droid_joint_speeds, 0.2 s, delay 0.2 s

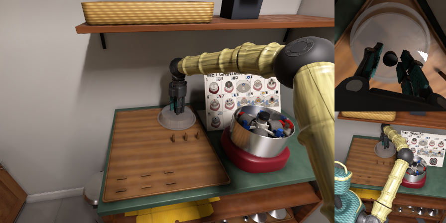R joints 115 6 51 67 -51 -70 89, 893 63 73, 0 0 -100, -68 -73 0, 42. Torso joints 560. Base. Head 8 34. Camera 138 12 567, 82 11 -56, 14 -99 0

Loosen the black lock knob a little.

[0.09, 0.08, 0.10, 0.04, -0.02, -0.14, 0.01, 0.63, 0.002, 0.000, 0.000, 0.00, 0.00, 0.00]
